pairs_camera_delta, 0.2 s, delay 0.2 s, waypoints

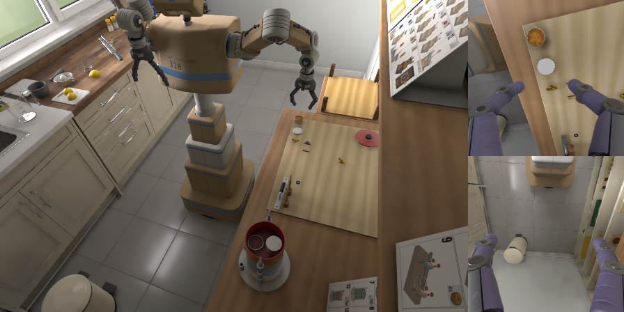R -339 -307 1074, 7 67 74, 94 20 -26, 126, tips 0 -74 146, 0 74 147. L 326 -244 1256, 7 67 74, 88 31 -37, 59, tips 0 38 146, 0 -37 146. Base. Camera 957, -7 -67 -74

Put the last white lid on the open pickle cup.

R: position x=+0 y=+0 z=+1 rotation rx=-0.1 ry=+0.0 rz=-0.1 | L: position x=+1 y=+69 z=+64 rotation rx=+0.0 ry=-0.1 rz=+0.0 grip=+1 thumb thumb_x=+0 thumb_y=+0 thumb_z=+0 index index_x=+0 index_y=+0 index_z=+0 | base forward=+0 left=+0 turn_left=+0.0
